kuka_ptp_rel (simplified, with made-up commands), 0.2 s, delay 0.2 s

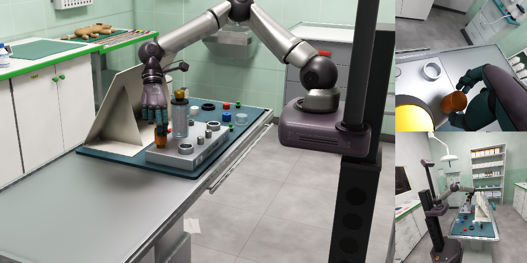R joints 17 59 61 83 -13 62 -88, 487 253 114, 0 0 -100, -51 86 0, 42, tips 15 18 124, 24 75 126, 7 75 125, -10 40 66, -21 39 60. Torso joints 742. Base. Camera -77 1448 635, 32 -87 -37, -94 -35 0

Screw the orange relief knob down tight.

PTP_REL {A1 0.28, A2 -0.41, A3 -0.09, A4 0.61, A5 0.32, A6 -0.98, A7 0.86}
GRIP(32.2)
SET_thumb({thumb_x 0.0, thumb_y 2.6, thumb_z 0.0})
SET_index({index_x 0.0, index_y -2.5, index_z 0.0})
SET_middle({middle_x 0.0, middle_y -2.0, middle_z 0.0})
